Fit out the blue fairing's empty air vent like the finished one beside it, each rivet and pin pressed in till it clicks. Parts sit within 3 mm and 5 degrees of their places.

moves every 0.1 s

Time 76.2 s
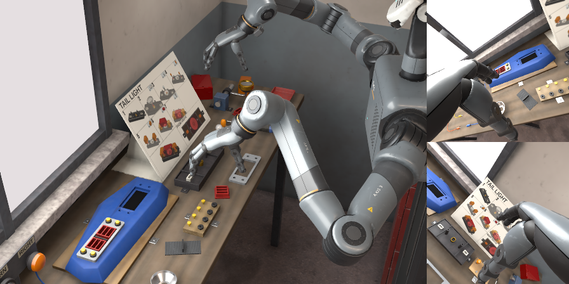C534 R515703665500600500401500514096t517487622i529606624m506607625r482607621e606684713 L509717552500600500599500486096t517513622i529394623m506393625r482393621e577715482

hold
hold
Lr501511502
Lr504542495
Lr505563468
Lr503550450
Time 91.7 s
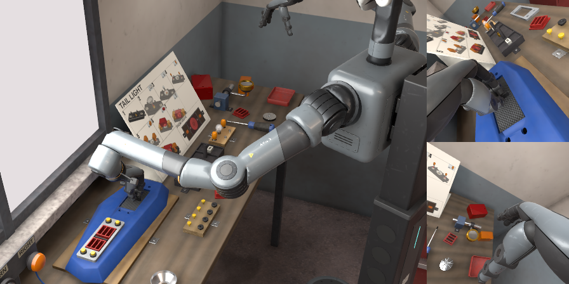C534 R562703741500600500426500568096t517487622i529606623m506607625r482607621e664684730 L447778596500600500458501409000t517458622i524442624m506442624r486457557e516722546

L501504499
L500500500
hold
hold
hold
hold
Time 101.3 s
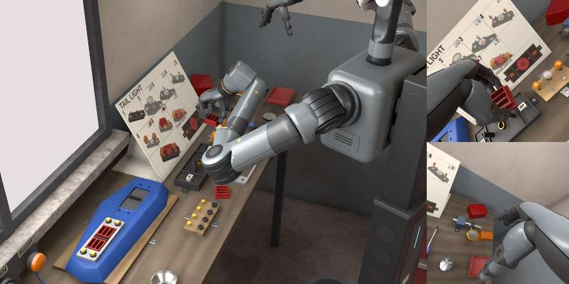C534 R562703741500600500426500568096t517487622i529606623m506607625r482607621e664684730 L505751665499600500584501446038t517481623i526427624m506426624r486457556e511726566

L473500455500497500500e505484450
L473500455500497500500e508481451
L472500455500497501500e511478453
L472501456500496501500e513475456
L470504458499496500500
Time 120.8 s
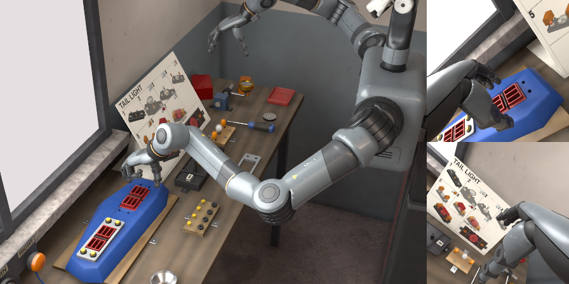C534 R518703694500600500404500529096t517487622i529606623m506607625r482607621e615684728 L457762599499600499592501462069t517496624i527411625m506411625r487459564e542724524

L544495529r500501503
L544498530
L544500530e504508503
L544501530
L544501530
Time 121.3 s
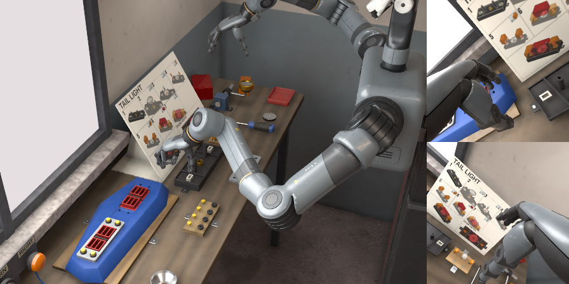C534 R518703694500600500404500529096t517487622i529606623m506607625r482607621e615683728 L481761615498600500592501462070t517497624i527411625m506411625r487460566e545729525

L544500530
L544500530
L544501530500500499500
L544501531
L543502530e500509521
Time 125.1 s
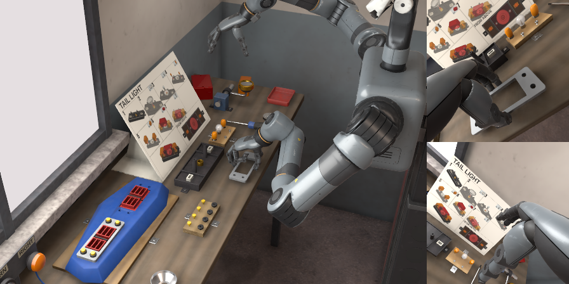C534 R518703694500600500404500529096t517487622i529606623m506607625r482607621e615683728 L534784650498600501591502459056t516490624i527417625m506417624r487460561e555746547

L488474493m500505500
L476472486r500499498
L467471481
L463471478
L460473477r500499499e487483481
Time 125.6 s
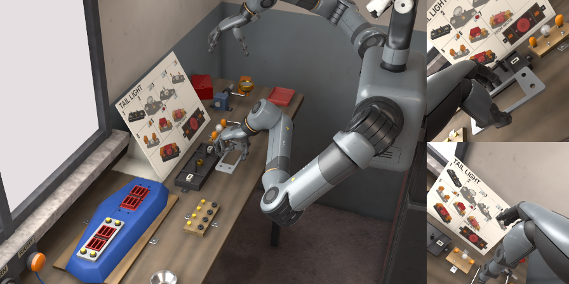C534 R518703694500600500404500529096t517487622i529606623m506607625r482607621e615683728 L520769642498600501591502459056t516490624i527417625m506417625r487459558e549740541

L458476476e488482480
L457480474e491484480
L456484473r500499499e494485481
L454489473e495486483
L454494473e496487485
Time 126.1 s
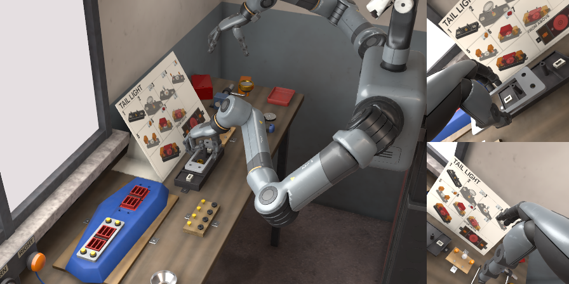C534 R518702694500600500404500529096t517487622i529606623m506607625r482607621e615683728 L496760628498600501591502459056t516490624i527417625m506417625r486457557e545732531

L454497473e496488487
L454498473501499501500e496489489
L454499472
L454499472
L453499472
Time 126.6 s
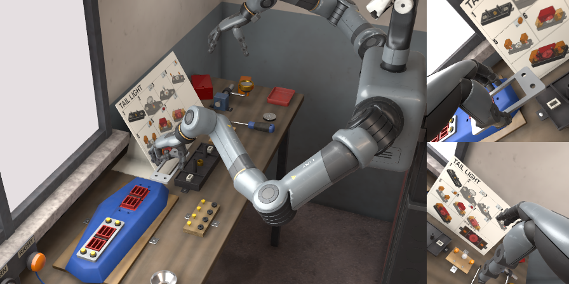C534 R518703694500600500404500529096t517487622i529606623m506607625r482607621e615684728 L471759613498600501591502460056t516490624i527417625m506417625r486457557e542725526

L454499472
L454501472
L456504474500499500500
L467513480
L479522487
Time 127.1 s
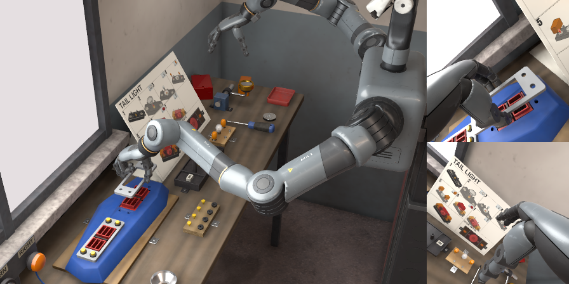C534 R518703694500600500404500529096t517487622i529606623m506607625r482607621e615684728 L447762599499600501592501460056t516490624i527417625m506417625r486457557e538721529

L490525494
L498520499
L501511501500500501500
L501504500
hold
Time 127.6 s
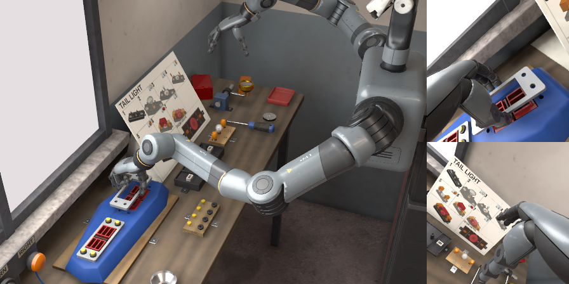C534 R518703694500600500404500529096t517487622i529606623m506607625r482607621e615684728 L445770598498600501592502460056t516490624i527417625m506417625r486457557e539723531

hold
hold
L502500499
L504501498
L505502498
L506502498
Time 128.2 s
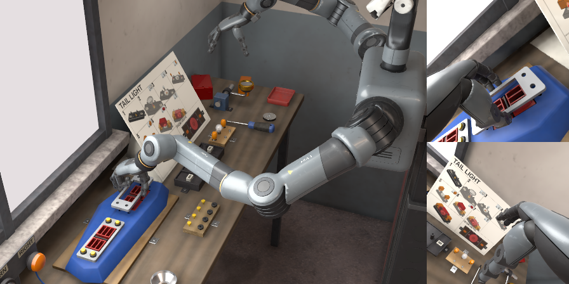C534 R518703694500600500404500529096t517487622i529606623m506607625r482607621e615684728 L446771597498600501592502460056t516490624i527417625m506417625r486457557e540724530

L504502499
L501504499
L500506500t502492500
L500506500
L500505500
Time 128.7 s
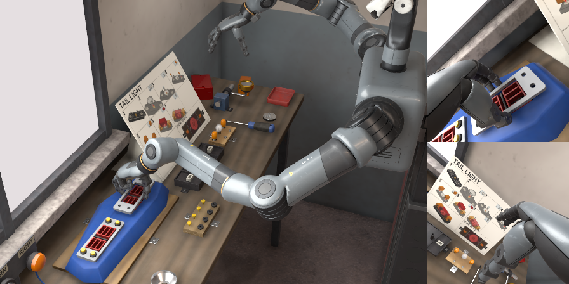C534 R518703694500600500404500529096t517487622i529606623m506607625r482607621e615684728 L447773597498600501592502460056t517490624i527417625m506418625r486457557e541725529

L500505500
L500505500
L500505500t499492499m500504499
L500505500
L500504500
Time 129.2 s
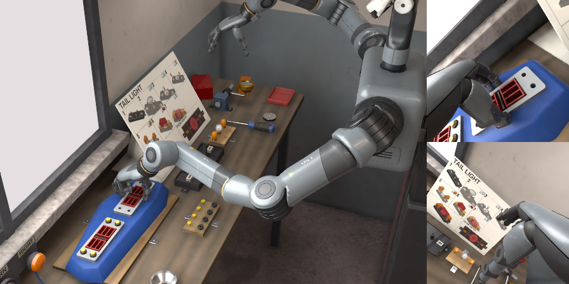C534 R518703694500600500404500529096t517487622i529606623m506607625r482607621e615684728 L447776597498600501592502460056t517490624i527417625m506418625r486457557e541726530

L500499500
hold
hold
L500500499
hold
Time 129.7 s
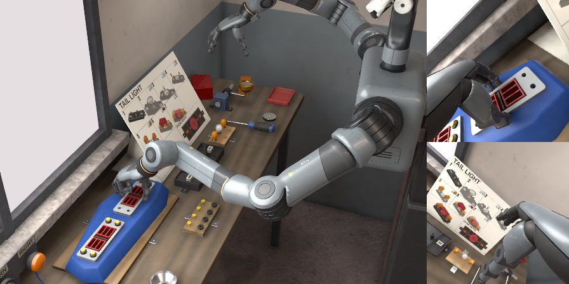C534 R518703694500600500404500529096t517487622i529606623m506607625r482607621e615684728 L447776597498600501592502460056t516490623i527417625m506418625r486457557e541726530

hold
L500500500t501495500i500502500m500503500
Lt500499500i500501500m500501500
Lt500501500i500499500m500499500
L501499500t500501500i500498500m500498500
L501496500t500502500i500497500m500498500
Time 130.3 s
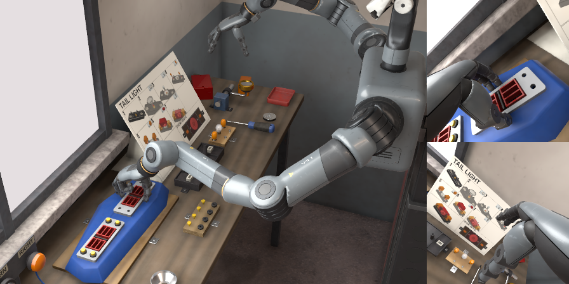C534 R518703694500600500404500529096t517487622i529606623m506607625r482607621e615684728 L447776597498600501592502460060t516492623i527415625m506416625r486457557e541726530

L500492500t500503500i500497500m500497500
L500487500t500505500i500495500m500494500r500501503
L500485501m500495500r500501505
L500485500i500498500r500501505
L500486500r500501505
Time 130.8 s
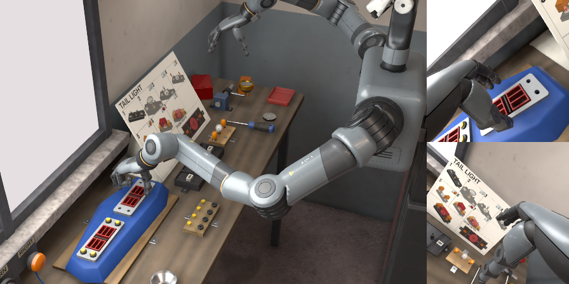C534 R518703694500600500404500529096t517487622i529606623m506607625r482607621e615684728 L447769597498600501592502460070t516496623i527410625m506410625r487459562e540724529

L500492500r500501505
Lr500501504
L500500500
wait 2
Lt500502500i500497500m500505499
Lt501507500i501492500m500522491
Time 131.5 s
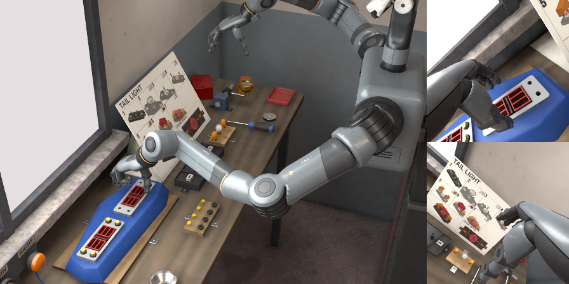C534 R518703694500600500404500529096t517487622i529606623m506607625r482607621e615684728 L447767597498600501592502460070t516497623i528410625m506411625r487460566e540723529

Lt500512500i501488500m500541470
Lt500513499i501488499m500537457
Lt500509498m500520463
hold
Lm500501493
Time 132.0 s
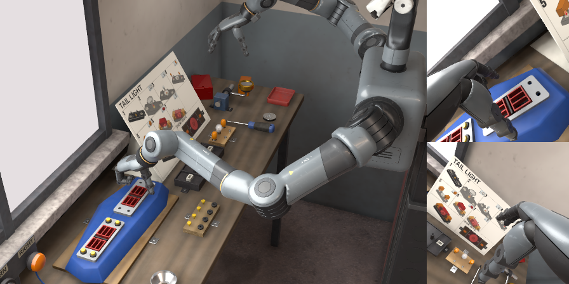C534 R518703694500600500404500529096t517487622i529606623m506607625r482607621e615684728 L447767597498600501592502460071t516513622i529395624m506456576r487460566e540723529

hold
hold
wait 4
L508498496500502500500t500488502i499509501
L517497491500505500500t500483500i498515501
L527497486500507500500t501484496i499514498
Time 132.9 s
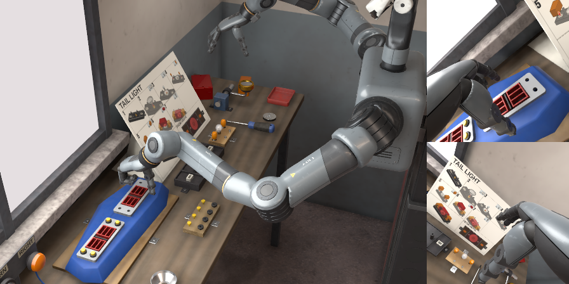C534 R518703694500600500404500529096t517487622i529606623m506607625r482607621e615684728 L450767595498600501590502457056t517502623i528405625m506456575r487460566e542723525

L534496482500509500500t500488490i499512491
L540496479500511500500t500488486i499512485
L544497477500512500500t500489489i499511487e526490457
L546500476500512499500t500489494i499510493
L547503476500512499500t500490498i499510498
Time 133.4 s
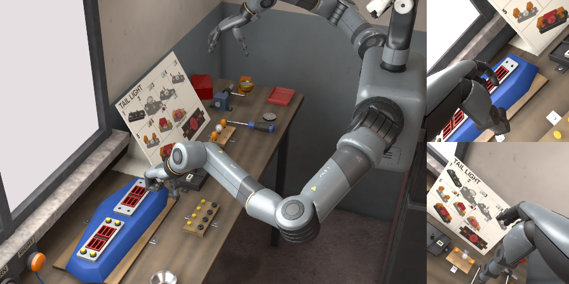C534 R518703694500600500404500529096t517487622i529606623m506607625r482607621e615684728 L472766584498600501580502440025t517482608i527425609m506456575r487460566e555720503

L545511477500512499500t500495499i499505500
L542519479500512499500i499505500
L535523482500510499500
L527523486500507499500t500499500
L519520490499505499500t500498500
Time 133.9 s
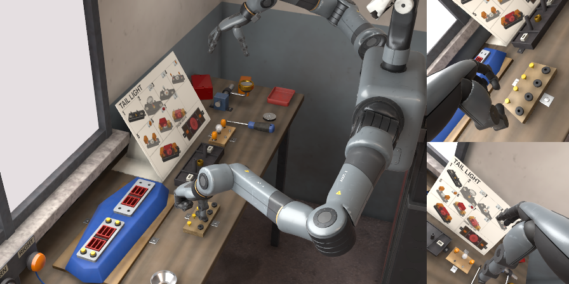C534 R518703693500600500404500529096t517487622i529606623m506607625r482607621e615684728 L494776572499600501567502425015t517476607i526433609m506456575r487460566e571714488

L513515493499504500500t500501500i500501500
L507508497500502500500t500498499i500503499m500500498r500500499
Lt500500501i500501500m500501500r500500501
Lt500497499i500502499m500500499r500500499
Lt500499500i500498500m500500501r500500501
hold
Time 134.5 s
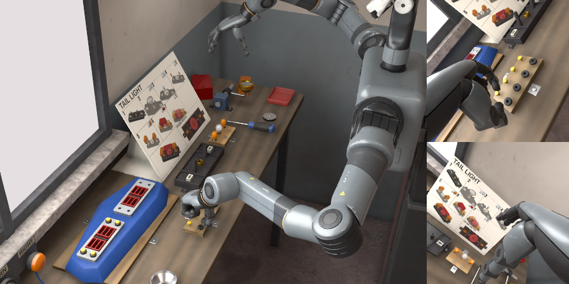C534 R518703694500600500404500529096t517487622i529606623m506607625r482607621e615684728 L496779571499600501565502424012t517474607i526435608m506456574r487460566e572714488

L500505500i500498501
L500510500
L500515500
L500517500
L500515500
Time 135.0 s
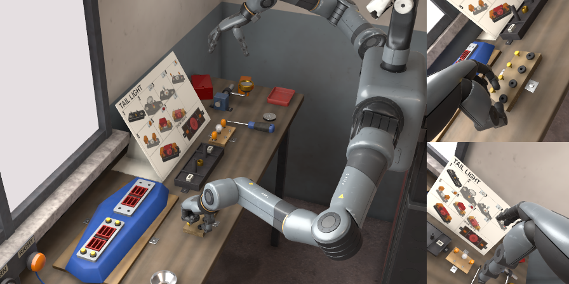C534 R518703694500600500404500529096t517487622i529606623m506607625r482607621e615684728 L496786571499600501565502424013t517474607i526433609m506456575r487460567e573718489

L501511500
L500507500
L500505500
L500503500
hold
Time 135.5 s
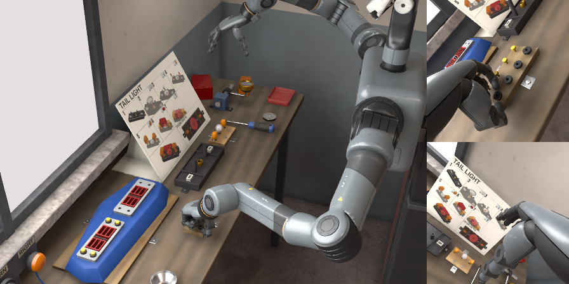C534 R518703694500600500404500529096t517487622i529606623m506607625r482607621e615684728 L496789572499600501565502424013t517474607i526433609m506456575r487460567e573720490

hold
hold
Lt500496500i500505500
hold
L500501500t500496500i500505500
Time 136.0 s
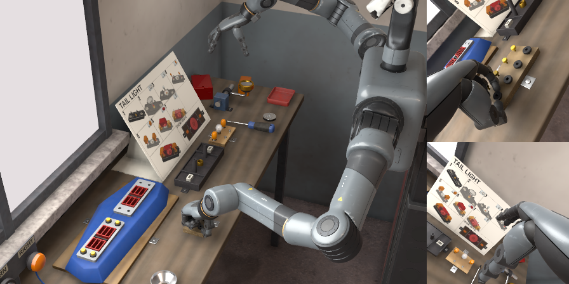C534 R518703694500600500404500529096t517487622i529606623m506607625r482607621e615684728 L496789571499600501565502424008t517471607i525438609m506456575r487460567e573720490

Li500505500
Li500505500
Lt500502500i500501499
L500501500t501499499i500502498m500500497r500500497
hold
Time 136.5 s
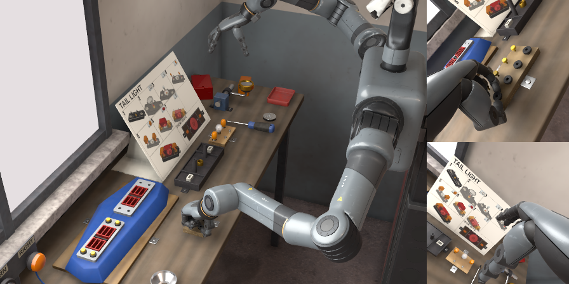C534 R518703694500600500404500529096t517487622i529606623m506607625r482607621e615684728 L496789572499600501565502424006t517471607i525440608m506456573r487460565e573720490

L500497500t501497499i500503499m500500497r500500497
L500491500m500500497r500500497
L498483501t500497499i500503499m500500497r500500497
L496477501t500496499i500504499m500500497r500500497
L486476503m500500497r500500497
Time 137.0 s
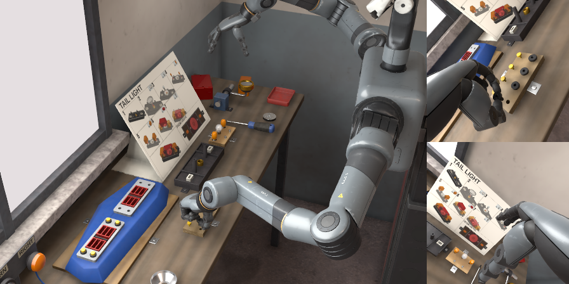C534 R518703694500600500404500529096t517487622i529606623m506607625r482607621e615684728 L494782572499600501565502424005t517470607i525441609m506456569r487460561e572716489

L471479504m500500497r500499498
L460482506501501500500m500500497r500499498
L456484507
L455487507501500501500
L455489506
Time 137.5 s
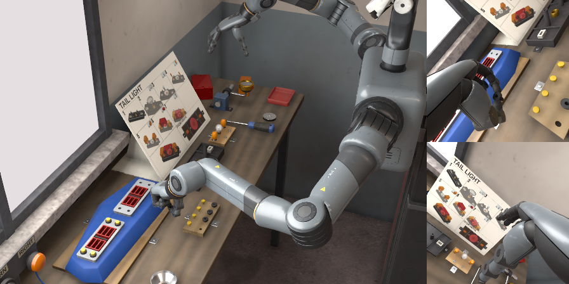C534 R518703694500600500404500529096t517487622i529606623m506607625r482607621e615684728 L472773575499600502564503423005t516469607i525441609m506456565r487459558e559717498

L455493506
L455496507501500501500
L456499507
L459501505
L466501504
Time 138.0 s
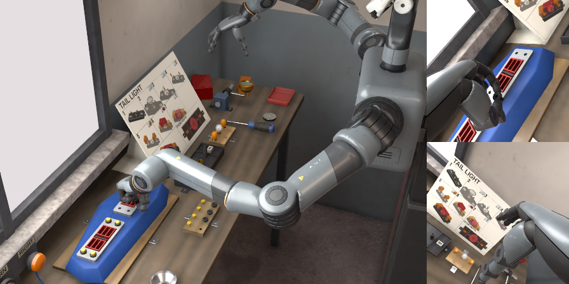C534 R518703694500600500404500529096t517487622i529606623m506607625r482607621e615684728 L449772579498600503564504423005t516469607i525441609m506456565r487459558e544719515

L474502503
L484502502
hold
L499500500
hold
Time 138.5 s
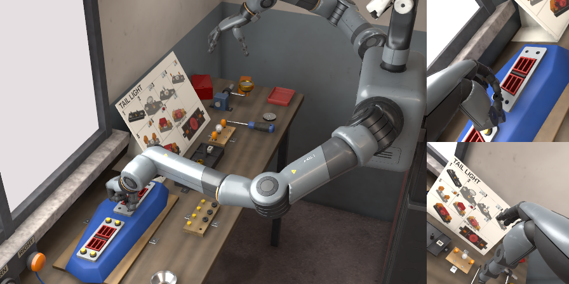C534 R518703694500600500404500529096t517487622i529606623m506607625r482607621e615684728 L443772580498600503564504423005t516469607i525441609m506456565r487459558e539718523

L500500500501500501500
hold
hold
L501501499
L501503499
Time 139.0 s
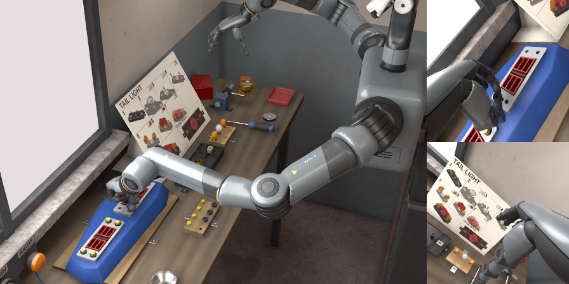C534 R518703694500600500404500529096t517487622i529606623m506607625r482607621e615684728 L443773580497600504564505423005t516469607i525441609m506456565r487459558e540718523

L501505499
L501505500
L501505500
L500504500
L500504500
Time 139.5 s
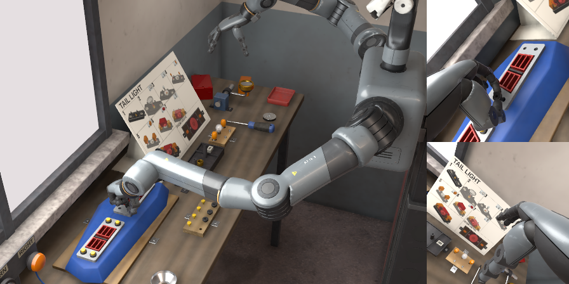C534 R518703694500600500404500529096t517487622i529606623m506607625r482607621e615684728 L443776580497600504563505423005t516469607i525441609m506456565r487459558e540719523

L500503500
L501503500
L501503500
L500503500
L499503500
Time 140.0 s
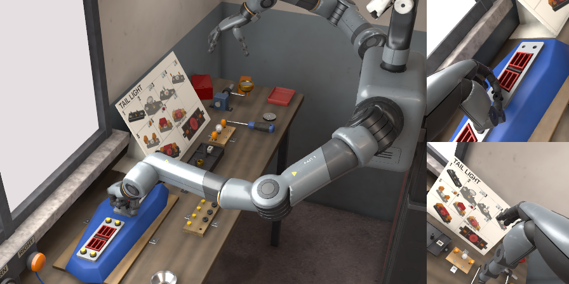C534 R518703694500600500404500529096t517487622i529606623m506607625r482607621e615684728 L443777580497600504564505423005t516469607i525441609m506456565r487459558e540720524

L500503500
L500502500
L500501500
hold
hold
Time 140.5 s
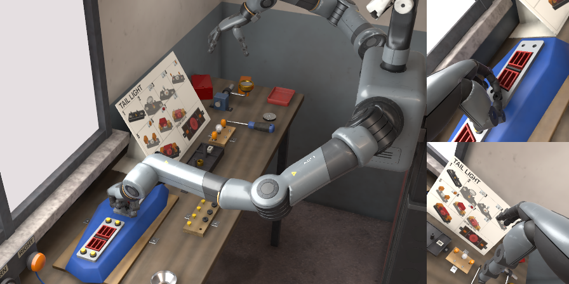C534 R518703694500600500404500529096t517487622i529606623m506607625r482607621e615684728 L443778580497600504564505423005t516469607i525441609m506456565r487459558e540720524

Lt502498500i500503499r500499500
Lt500499500i500501500r500499500
Lt500501500i500499500r500501500
Lt499501500i500498500r500501500
Lt500502500i500498500
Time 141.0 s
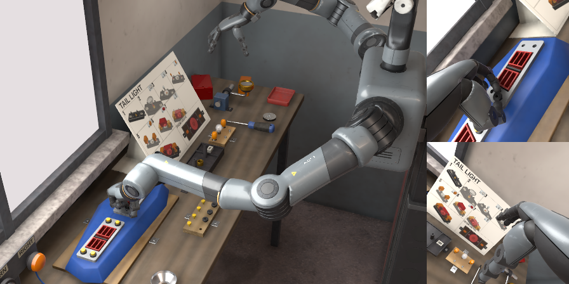C534 R518703694500600500404500529096t517487622i529606623m506607625r482607621e615684728 L443778580497600504564505423007t516471607i525439609m506456565r487459558e540720524

Lt500503500i500498500
Lt501505500i501494500m500500502r500500502
Lt501502500m500500506r500501505
Lm500500506r500501506
Lm500500506r500500505
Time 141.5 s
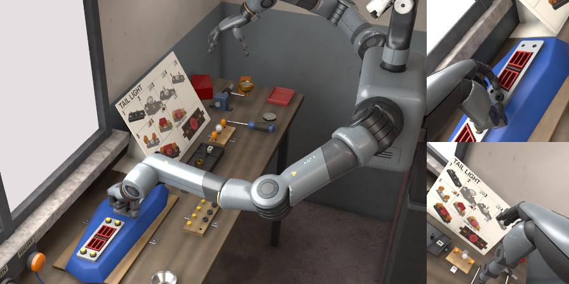C534 R518703694500600500404500529096t517487622i529606623m506607625r482607621e615684728 L443778580497600504564505423013t517474607i526433609m506456571r487460564e540720524

L500498500m500500504r500500503
L501491500r500500502
L504485501
L515486500m500500501r500500501e507495481
L527491500499499500500e513497472
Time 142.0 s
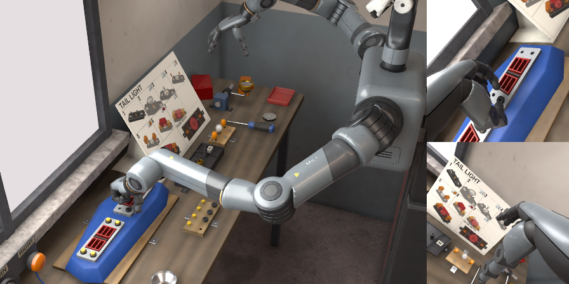C534 R518703694500600500404500529096t517487622i529606623m506607625r482607621e615684728 L447773580497600503564505423013t517474607i526433609m506456575r487460566e542719520

L540496500499500499500
L550500500
L552502500500500499500
L552504501499500499500
L552507501499500499500
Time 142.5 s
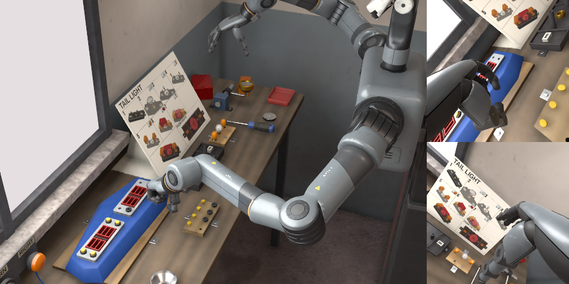C534 R518703693500600500404500528096t517487622i529606623m506607625r482607621e615684728 L474773580497600502564503423013t517474607i526433609m506456575r487460567e556719501

L552511501
L551515501500500499500
L546517501499500499500
L535520500
L522521500500500499500
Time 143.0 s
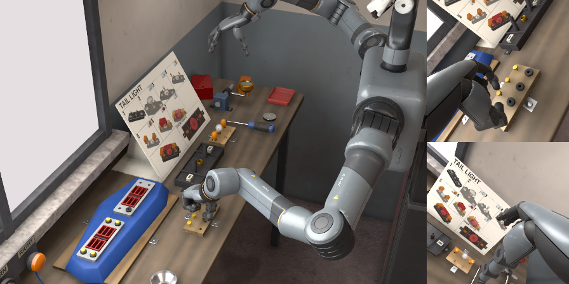C534 R518702693500600500404500529096t517487622i529606623m506607625r482607621e615684728 L498782580498600501565502424013t517474607i526433609m506456575r487460567e569720492

L511520500
L504517500
L501513500
L500508500
L500504500
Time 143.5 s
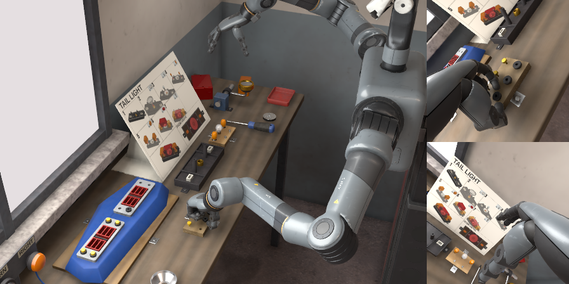C534 R518703694500600500404500529096t517487622i529606623m506607625r482607621e615684728 L500789580499600502565502424013t517474607i526433609m506456575r487460567e572724492

hold
hold
L499501499t500499501i500501500
Lt500495500i499505500
L498501499
Li500505500
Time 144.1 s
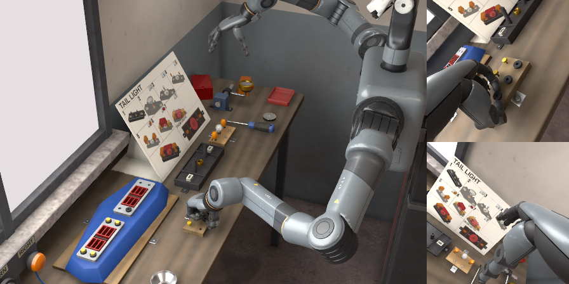C534 R518703694500600500404500529096t517487622i529606623m506607625r482607621e615684728 L499789580499600501565502424007t517470607i525438609m506456575r487460567e572724493

Li500505500
Lt500503500i500501500
Lt500501500i500501499m500500499r500500499
Lt501498499i500502498m500500497r500500497
Li500502499
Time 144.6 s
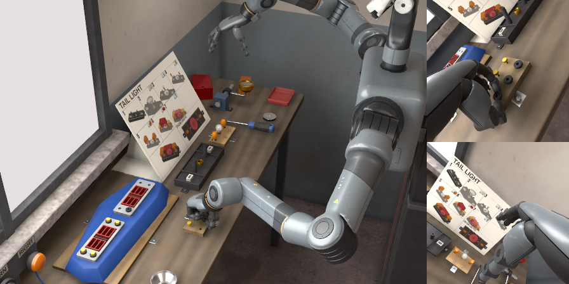C534 R518703694500600500404500529096t517487622i529606623m506607625r482607621e615684728 L499789580499600501565502424006t517470607i525440608m506456573r487460565e572724493

L500499500t501497499i500503499m500500497r500500497
L500494500t500497500m500500497r500500497
L500488500m500500497r500500497
L498481501i500503499m500500497r500500497
L493477501t501497499i500504499m500500497
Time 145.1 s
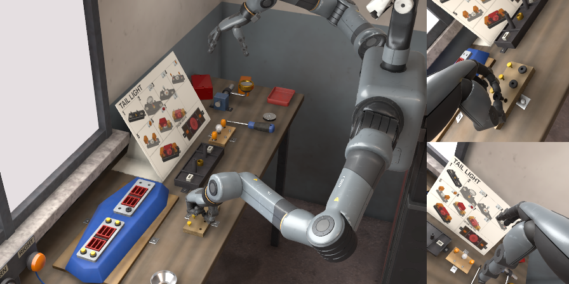C534 R518703694500600500404500529096t517487622i529606623m506607625r482607621e615684728 L498783580499600501565502424005t517470607i525441608m506456568r487460560e571721492

L478478501m500500497r500499498
L464482502t501496499
L457485502501500500500
L455487502
L456489502
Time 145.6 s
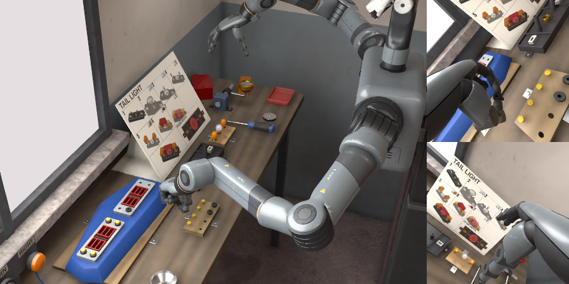C534 R518703694500600500404500529096t517487622i529606623m506607625r482607621e615684728 L478775581499600502564502424004t517469607i525441609m506456566r487459559e560719498

L456491501501500501500
L455493501m500499499r500499499
L454495501
L454498502500500501500
L456500502
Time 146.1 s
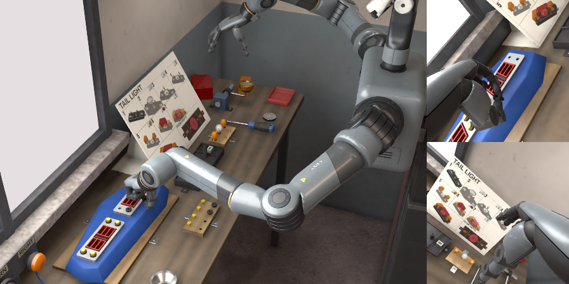C534 R518703694500600501404500529096t517487622i529606623m506607625r482607621e615684728 L453772582499600503564503423005t517469607i525441609m506455565r487458558e546719513

L458501501501500502500
L462501500
L470502500
L479502500
L489502500
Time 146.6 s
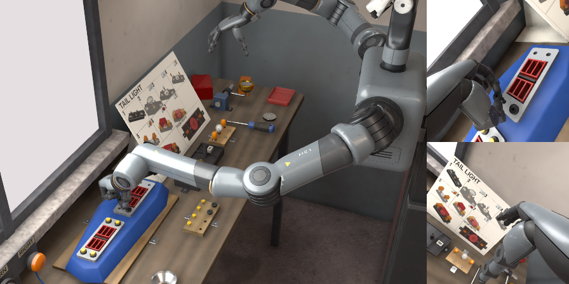C534 R518703694500600500404500529096t517487622i529606623m506607625r482607621e615684728 L436773583498600504564504423005t517469607i525441609m506455565r487458558e535716533

hold
hold
hold
hold
hold
L500501500
